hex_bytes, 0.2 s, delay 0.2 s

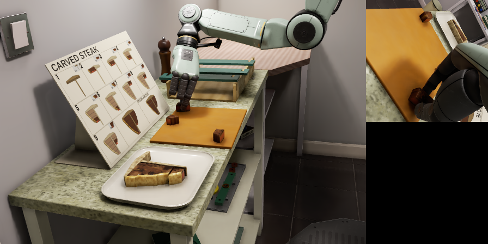R -26 403 1089, -26 97 0, 0 0 -100, 6, tips 20 38 149, 21 74 150, 8 52 88, -13 49 79. Camera 437, -3 39 92, 100 7 0

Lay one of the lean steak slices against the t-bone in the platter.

7B58367188137CB88FFFF8008008008008008008018027D38008007EC
